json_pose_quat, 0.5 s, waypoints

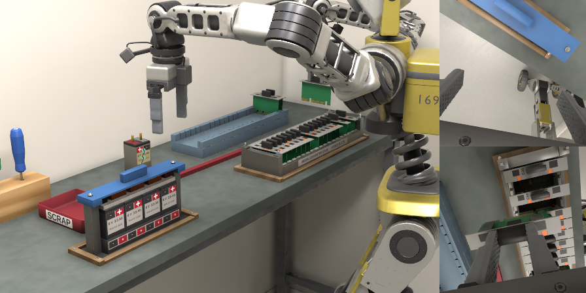R 291 -388 191, -1 -5 -100, -95 32 -1, 31. L 419 381 265, 0 0 -100, 0 -100 0, 110. Base. Camera -183 1695 687, 33 -89 -32, -94 -35 -1
{"right": {"position": [0.291, -0.388, 0.191], "rotation": [0.018, 0.584, -0.811, 0.019], "gripper": 0.031}, "left": {"position": [0.419, 0.381, 0.265], "rotation": [0.000, 1.000, 0.000, 0.000], "gripper": 0.110}, "base": [0.000, 0.000, 0.000]}

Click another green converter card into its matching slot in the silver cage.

{"right": {"position": [0.244, -0.365, 0.166], "rotation": [0.022, 0.581, -0.814, 0.015], "gripper": 0.021}}
